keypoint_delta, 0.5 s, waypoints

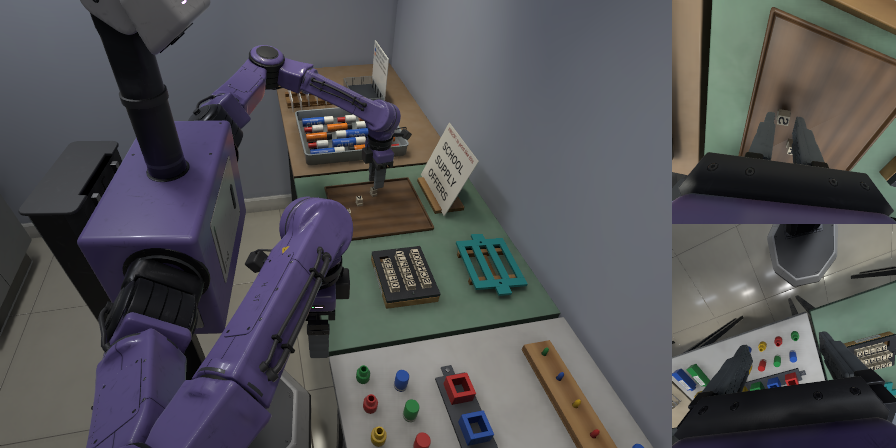R -22 583 389, 0 100 0, -3 0 100, 94. L 126 763 998, 0 100 0, 32 0 -95, 27. Base. Camera 819, 1 69 73, 100 -1 0

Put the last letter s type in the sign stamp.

R500500500 L500528500500501501500501501 B500500500
